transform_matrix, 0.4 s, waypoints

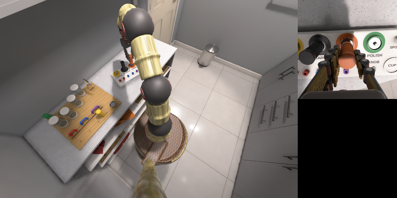R 562 -397 136, -1 -1 -100, -32 -95 1, 30. Base. Camera 12 134 795, 25 -37 -89, -83 -55 0
matrix: 0.948 -0.317 -0.006 0.562 -0.317 -0.948 -0.010 -0.397 -0.002 0.011 -1.000 0.136; gripper: 0.030
base: 0.000 0.000 0.000

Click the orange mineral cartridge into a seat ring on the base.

matrix: 0.948 -0.317 -0.003 0.562 -0.318 -0.948 -0.009 -0.397 0.000 0.010 -1.000 0.124; gripper: 0.022
